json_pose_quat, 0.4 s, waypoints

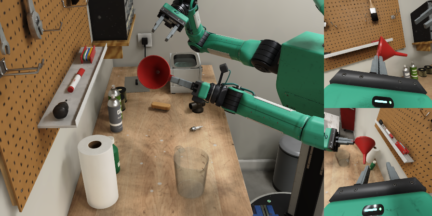R 461 -493 462, 89 21 -40, 41 -75 53, 50. L 590 -301 378, 46 -85 24, -75 -52 -41, 2. Camera 1367 448 906, -59 -62 -51, -71 70 -3
{"right": {"position": [0.461, -0.493, 0.462], "rotation": [0.105, 0.763, 0.341, 0.539], "gripper": 0.050}, "left": {"position": [0.590, -0.301, 0.378], "rotation": [0.247, 0.447, -0.423, 0.748], "gripper": 0.002}}

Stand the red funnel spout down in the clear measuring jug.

{"right": {"position": [0.461, -0.493, 0.463], "rotation": [0.105, 0.763, 0.341, 0.538]}, "left": {"position": [0.594, -0.227, 0.344], "rotation": [0.091, 0.357, -0.546, 0.752], "gripper": 0.000}}
